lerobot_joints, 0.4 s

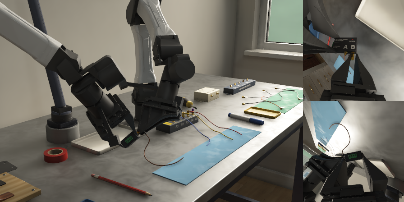R joints 49 -3 129 21 62 -98, 277 12 69, -4 67 -74, -43 -68 -59, 44. L joints 27 -9 134 31 65 56, 256 81 69, 13 -54 -83, -37 75 -55, 14. Camera 920 -605 417, -65 71 -27, 74 67 0
{"right_j1.pos": 48.8, "right_j2.pos": -2.8, "right_j3.pos": 129.2, "right_j4.pos": 20.8, "right_j5.pos": 61.5, "right_j6.pos": -98.0, "right_grip.pos": 59, "left_j1.pos": 27.1, "left_j2.pos": -9.2, "left_j3.pos": 134.3, "left_j4.pos": 31.5, "left_j5.pos": 64.8, "left_j6.pos": 56.2, "left_grip.pos": 18}

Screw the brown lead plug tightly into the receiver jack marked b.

{"right_j1.pos": 48.8, "right_j2.pos": -2.8, "right_j3.pos": 129.2, "right_j4.pos": 20.8, "right_j5.pos": 61.5, "right_j6.pos": -98.0, "right_grip.pos": 46, "left_j1.pos": 29.9, "left_j2.pos": 5.6, "left_j3.pos": 115.6, "left_j4.pos": 59.5, "left_j5.pos": 72.6, "left_j6.pos": 86.8, "left_grip.pos": 17}
